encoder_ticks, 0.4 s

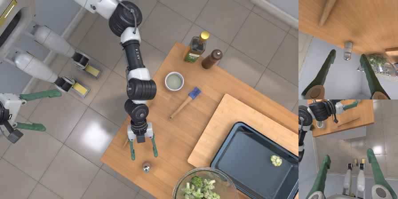R joints 159 40 -87 142 -71 20 -158, 411 -140 315, 32 27 -91, 5 -96 -27, 124. L joints 93 3 -64 61 -42 -23 66, 779 -124 86, 51 -59 -62, 76 65 1, 84. Torso joints 464. Camera 706 25 1019, -4 7 -100, 84 54 0
3853,2502,1062,3658,1243,2277,247,124,3112,2086,1323,2744,1570,1782,2801,84,464

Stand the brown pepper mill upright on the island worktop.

3853,2501,1062,3657,1242,2277,246,124,3118,2149,1370,2878,1477,1739,2878,84,464
